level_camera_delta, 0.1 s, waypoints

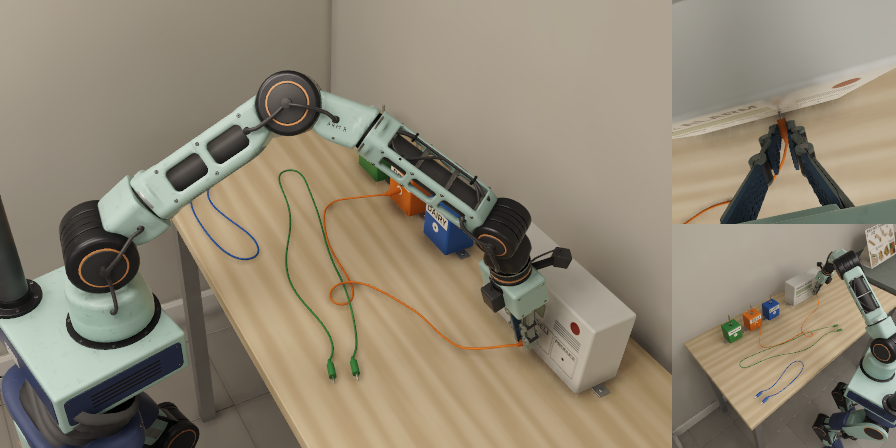R 334 990 949, 30 94 15, 46 0 -89, 12. Base. Camera 1052, 1 62 78, 100 -2 0

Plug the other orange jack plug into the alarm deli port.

R512500506500499499488 B500500500
